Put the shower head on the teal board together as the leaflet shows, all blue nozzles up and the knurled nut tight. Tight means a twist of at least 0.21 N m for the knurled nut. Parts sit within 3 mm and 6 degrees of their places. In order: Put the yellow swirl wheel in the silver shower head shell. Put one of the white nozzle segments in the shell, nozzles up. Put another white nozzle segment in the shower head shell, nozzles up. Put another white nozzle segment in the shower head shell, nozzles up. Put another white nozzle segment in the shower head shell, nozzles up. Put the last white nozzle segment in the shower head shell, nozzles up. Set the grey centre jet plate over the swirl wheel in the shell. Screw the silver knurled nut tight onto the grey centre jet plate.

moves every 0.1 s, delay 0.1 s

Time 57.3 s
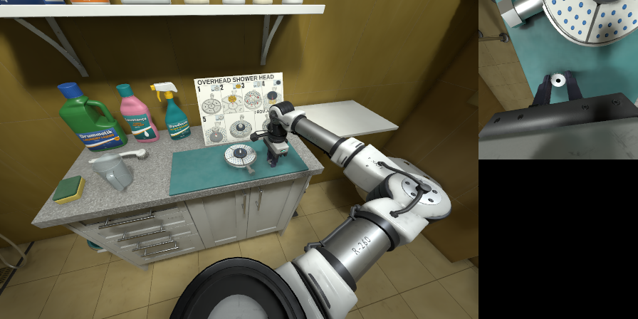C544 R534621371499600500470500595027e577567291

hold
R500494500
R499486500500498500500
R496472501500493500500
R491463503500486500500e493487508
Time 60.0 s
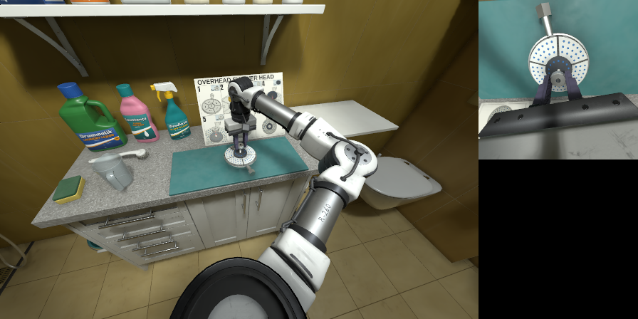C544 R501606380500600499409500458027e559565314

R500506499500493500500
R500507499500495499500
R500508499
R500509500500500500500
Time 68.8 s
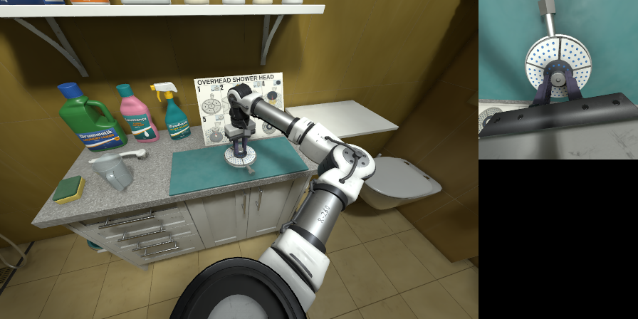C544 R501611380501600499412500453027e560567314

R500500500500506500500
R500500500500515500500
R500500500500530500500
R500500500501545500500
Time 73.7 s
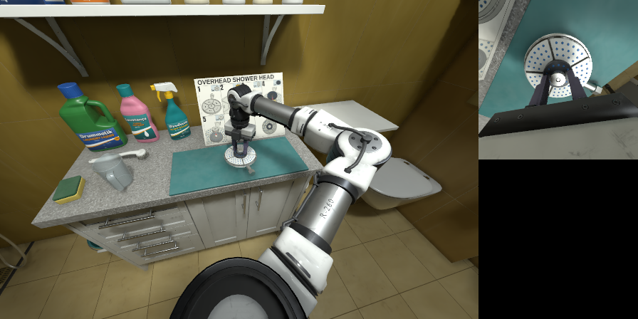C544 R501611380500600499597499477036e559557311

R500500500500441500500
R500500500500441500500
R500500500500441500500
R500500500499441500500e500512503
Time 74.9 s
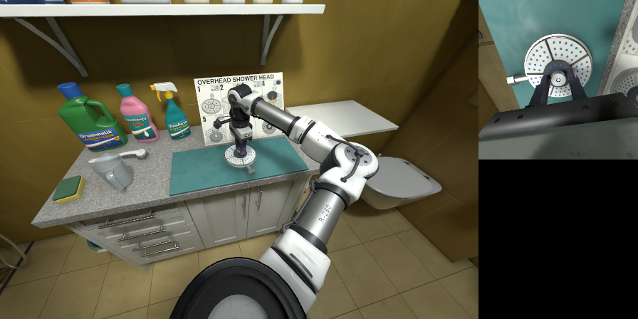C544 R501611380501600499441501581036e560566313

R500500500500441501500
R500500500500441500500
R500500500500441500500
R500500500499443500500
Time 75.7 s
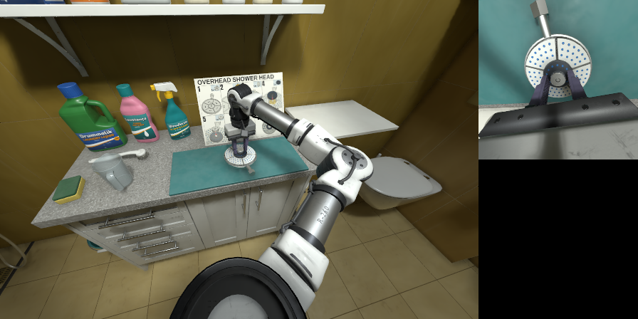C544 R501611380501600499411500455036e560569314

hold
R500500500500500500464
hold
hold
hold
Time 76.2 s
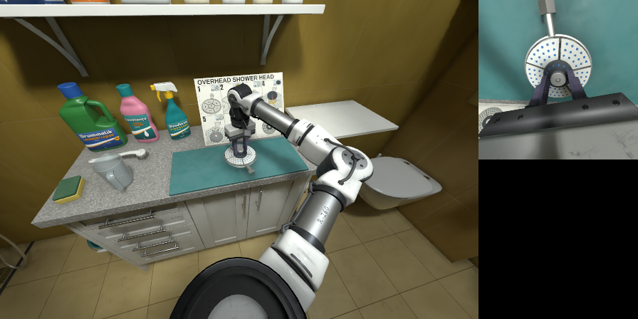C544 R501611380501600499412500453035e560569314

hold
hold
R500500500500502500500
R500500500500510500500
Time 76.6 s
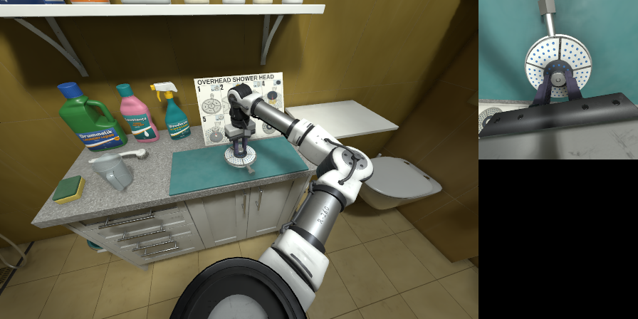C544 R501611380501600499411500454027e560569314

R500500500500522500500
R500500500500538500500e500487498
R500501500500550500500
R500501500500557499500
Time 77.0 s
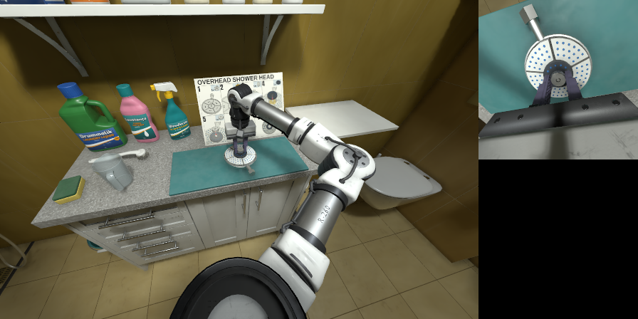C544 R501611380500600499400500498027e560566313

R500501500500559499500
R500501500501559499500
R500501500501559499500
R500501500501559500500
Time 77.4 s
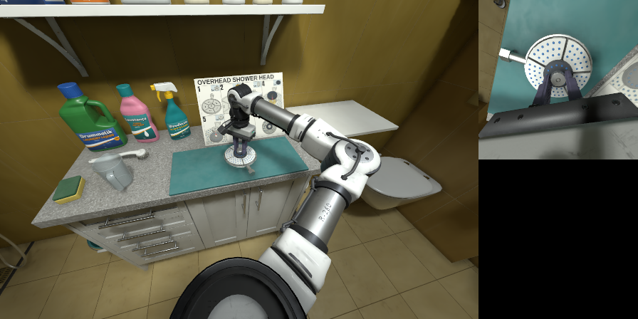C544 R501611380501600499430501571027e560563313

R500501500500559500500
R500501500500559499500
R500501500501559499500
R500501500501559499500e499487497
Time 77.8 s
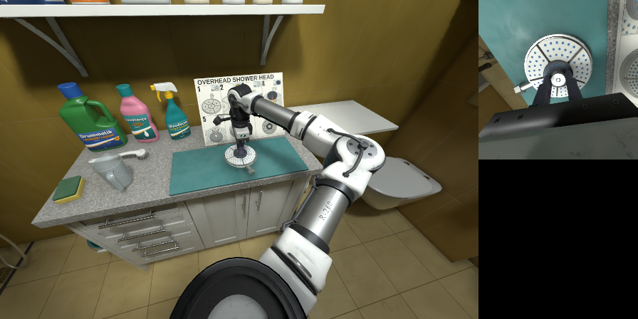C544 R501611380501600499503501600027e559559312

R500501500500559499500
R500501500501560499500e500494498
R500501500501560499500
R500501500501559499500
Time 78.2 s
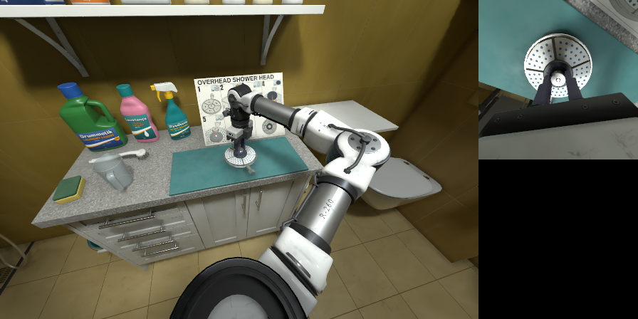C544 R501611380501600499575500566027e559556311

R500501500501559499500
R500501500500559499500
R501501500500559499500
R501501499500559499500
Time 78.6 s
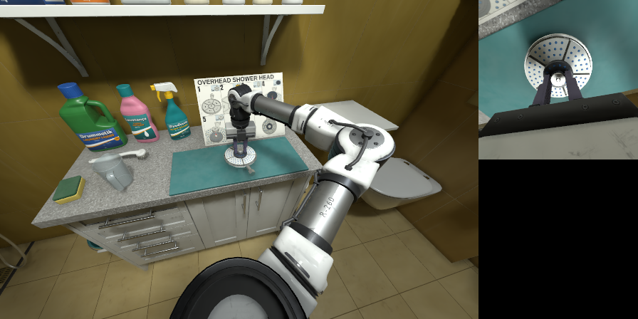C544 R501611380500600499600500491027e558551311

R501501499500559499500
R500501499500559498500e498494499
R500501499500559498500e499499500
R500501500500559499500e501506502
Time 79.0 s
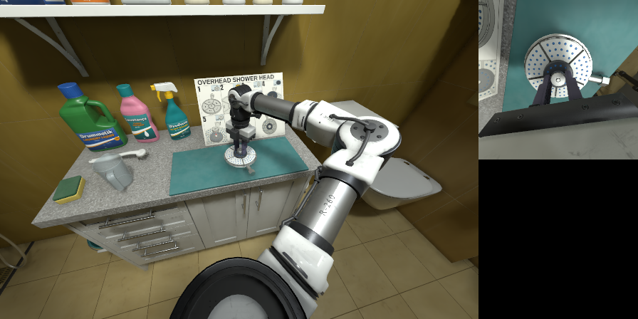C544 R501611380500600500562500422027e557548310

R501501499500557499500
R501501499500547499500
R501501499500533499500e498496500
R500501499500518499500
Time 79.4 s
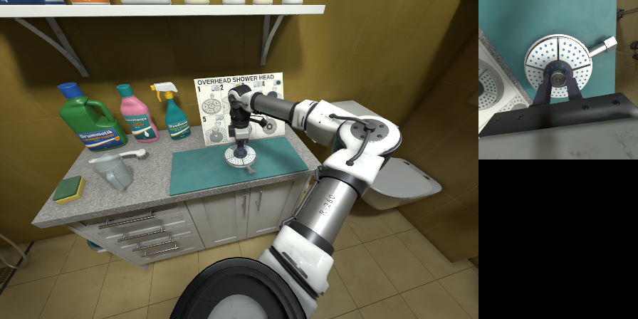C544 R501611380500600500502500400027e557547310

hold
hold
hold
R501501499499500500510
R501501499499499500509
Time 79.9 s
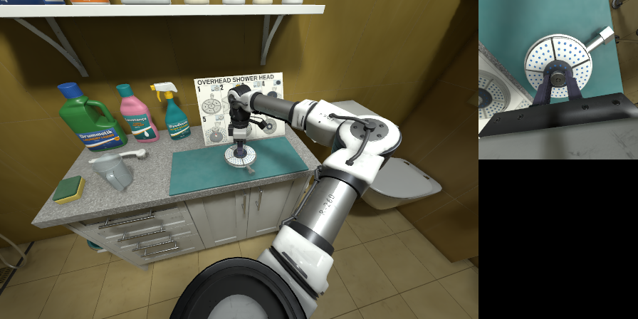C544 R501611380500600500495500400027e557548310

hold
hold
R500501500
R500500500500500500500
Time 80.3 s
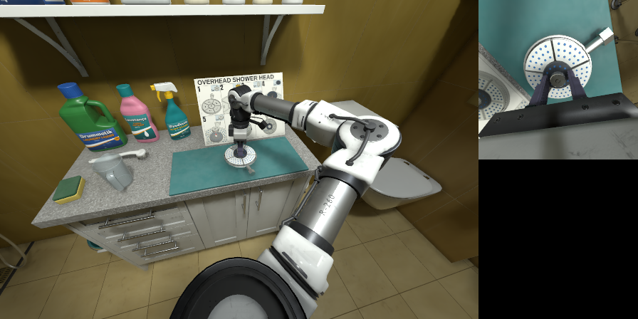C544 R501612380501600499496499400036e557548310

R500500500500495500500
R500500500500485500500
R499500500500470500500
R499500500500455500500
R500500500500445501500
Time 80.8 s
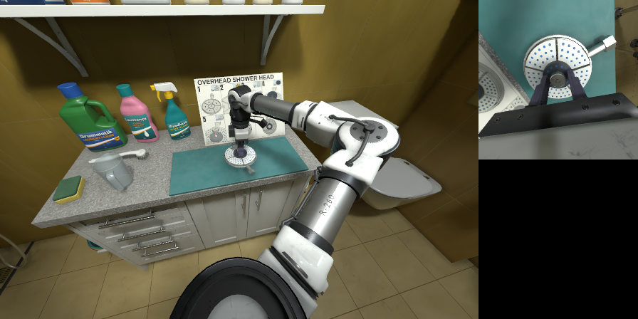C544 R501612380501600499523499403036e558550310

R500499501499442501500
R500500501499441501500
R500500500500441500500
R500500500500441500500
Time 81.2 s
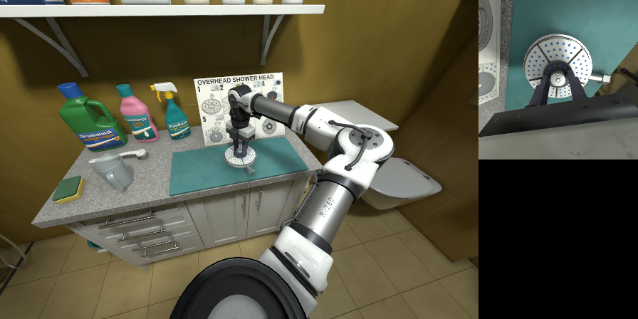C544 R501612380500600499586499449036e559555311

R500499500500441500500
R499500500499441501500
R500501500499441501500
R500500500500441501500
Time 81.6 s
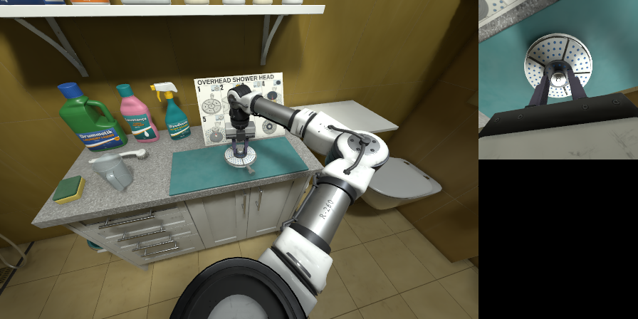C544 R501612380501600499596500527036e559559312

R500500500500441501500
R500500500500441500500
R500500500500441500500
R500500500499441500500
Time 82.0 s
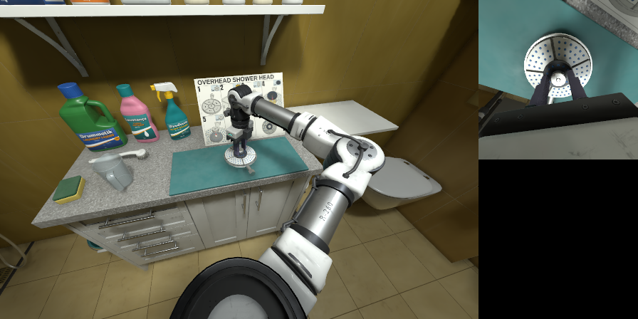C544 R501612380501600499546500589036e560562312

R500500500499441501500
R500500500499441501500
R500500500500441501500
R500500500500440500500
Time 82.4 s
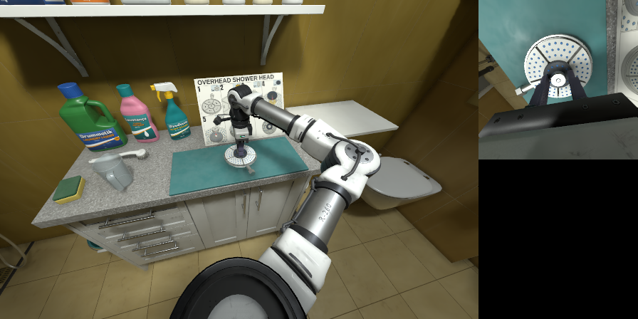C544 R501612380500600499468501595036e560565313

R500500500500440500500
R500500500499441500500
R500500500499441500500
R500500500499441500500
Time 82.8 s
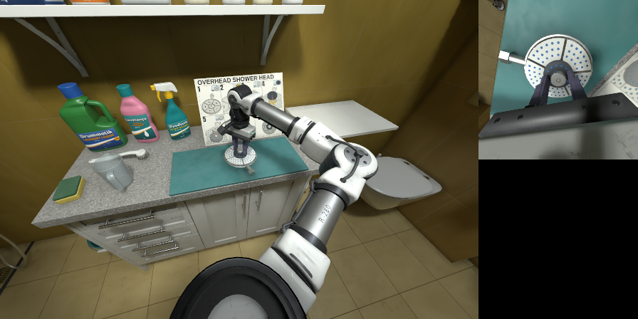C544 R501612380501600499409501541036e560567313

R500500500500441501500e500508501
R500500500500448501500
R500500500500460500500
R500500500500475500500
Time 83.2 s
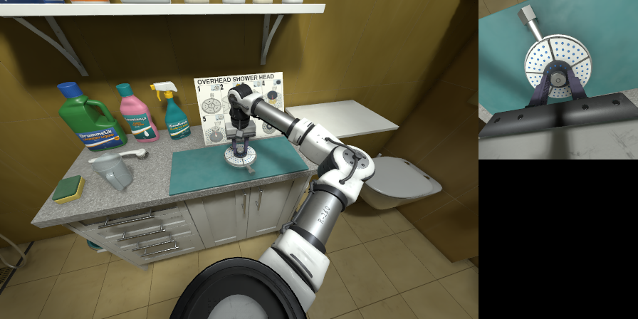C544 R501611380500600499406500467036e560569313

R499500500500488500500
hold
hold
R500500500500501500464
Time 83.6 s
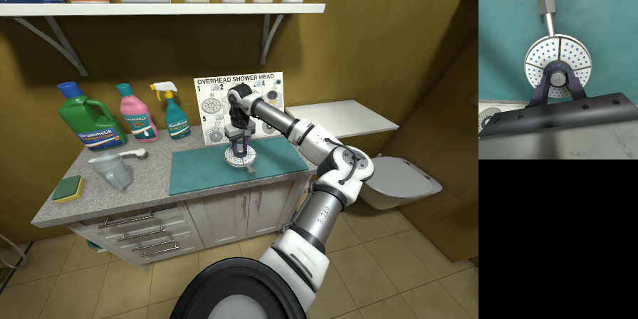C544 R501611380500600499412500452036e560569314

hold
hold
hold
hold
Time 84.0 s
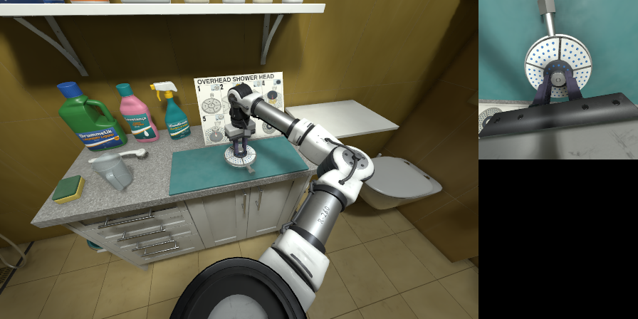C544 R501611380500600500412500453027e560569314

hold
R500500500500505500500
R500500500500515500500
R500500500500529500500
R500500500500544499500
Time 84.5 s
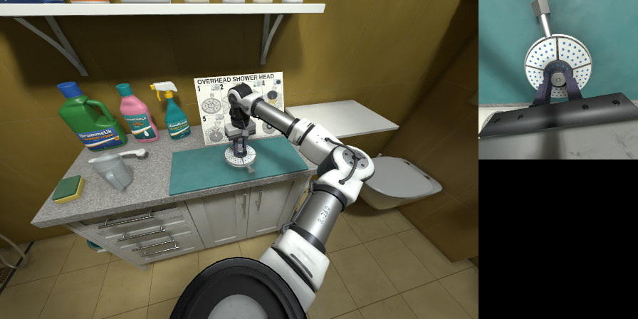C544 R501611380500600499404500471027e560568314

R500500500500555499500
R500501500500559500500e500498500
R500501500500559500500
R500501500500559499500
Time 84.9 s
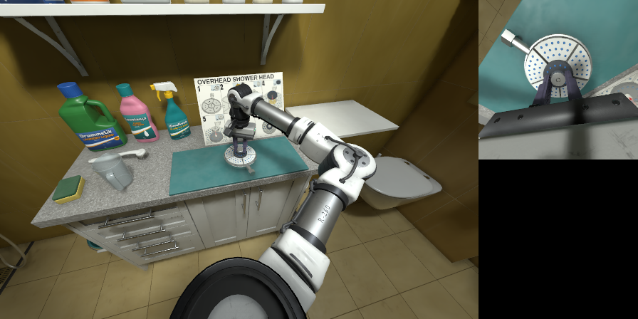C544 R501612380500600499411501546027e560567313

R500501500501559499500
R500501500501559499500
R500501500500559500500
R500501500500559500500
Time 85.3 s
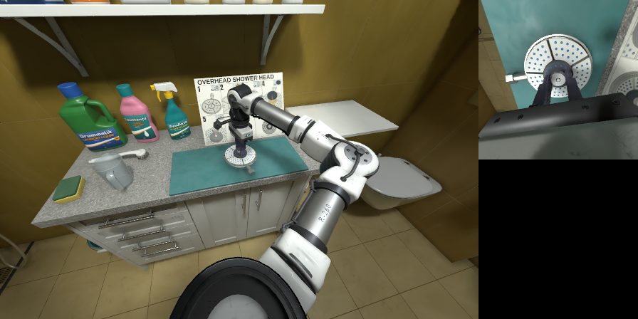C544 R501612380501600499473501596027e560564313

R500501500501559499500
R500501500501559499500
R500501500501559499500e500496499
R500501500501559500500
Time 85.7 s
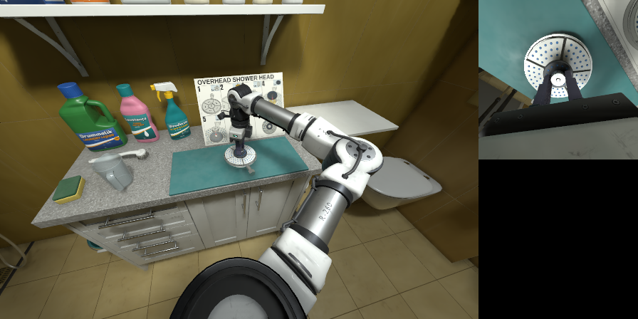C544 R501612380501600499551500586027e560562312

R500501500501559500500
R500501500501560499500
R500501500500560499500
R500501500500559499500
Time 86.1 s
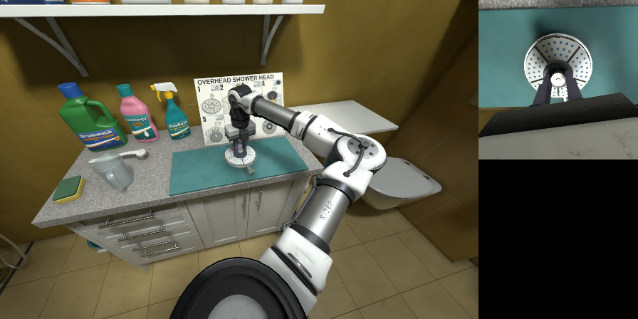C544 R501612380500600499598500521027e559559312

R500501500500559499500
R500501500500559499500
R500501500500559499500
R500501500500559499500
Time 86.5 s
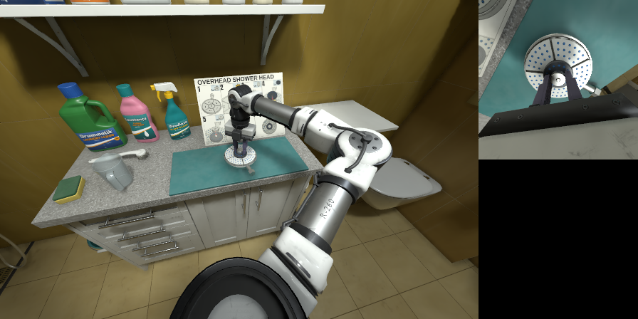C544 R501612380500600499583500444027e559554311

R501501500500559499500
R501501500500559499500e497490499
R501501500500552499500
R501501499500541499500
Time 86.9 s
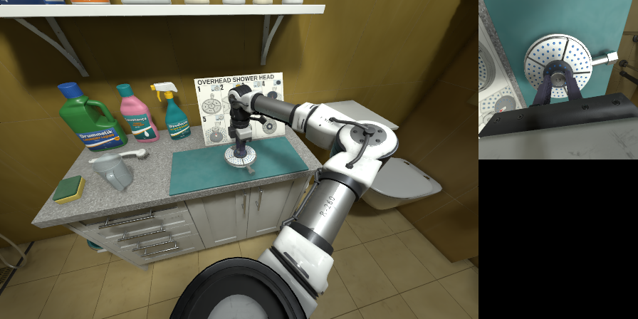C544 R501612380500600499519500402027e558550310

R501501499500526499500
hold
hold
hold
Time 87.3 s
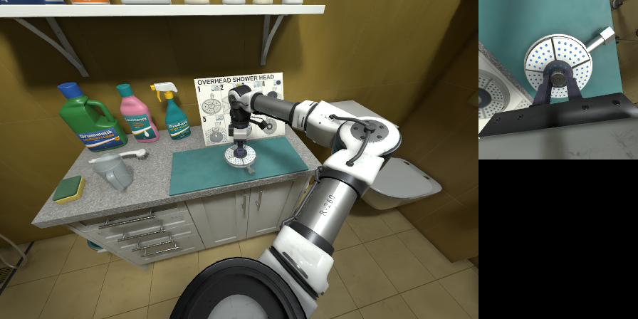C544 R501612380500600500496500400027e557548310

R501501499499500499510
R501501499499500499509
hold
hold
hold
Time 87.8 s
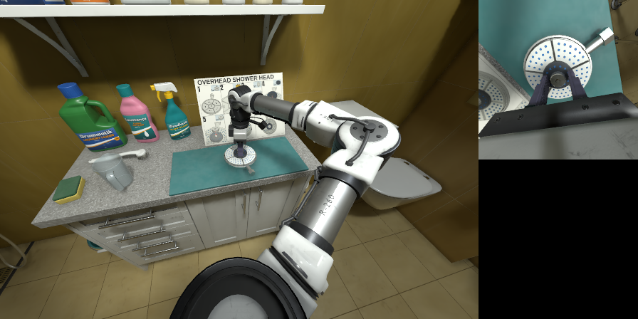C544 R501612380501600499496499400036e557548310

hold
R499500501500494500500
R500500501500485500500
R500500500500470501500
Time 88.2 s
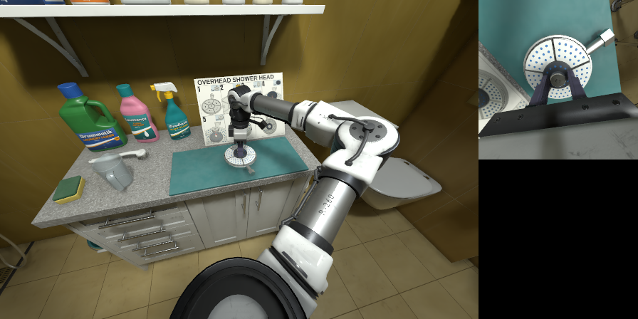C544 R501612380501600499505499400036e557549310

R500500500500455501500
R500500500500445501500
R499500500500442500500
R500500500500441500500
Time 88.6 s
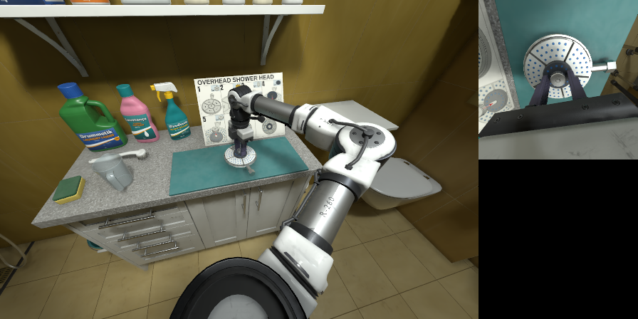C544 R501612380501600499567499426036e558553311

R500500500500441500500
R500500500499441501500
R500500500499441501500
R500500500500441501500
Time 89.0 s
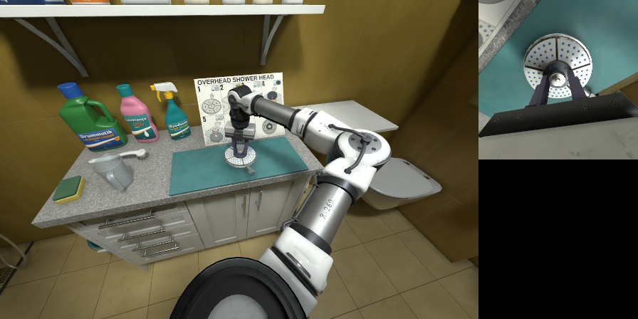C544 R501612380500600499600500498036e559557311

R500500500500441500500
R500500500500441500500
R499500500499441500500
R500500500499441501500
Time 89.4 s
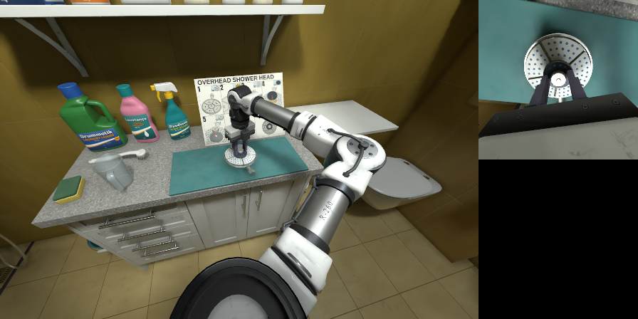C544 R501612380501600499571500571036e560561312

R500500500500441501500
R500500500500441501500
R500500500500441500500e500509502
R500500501499441500500
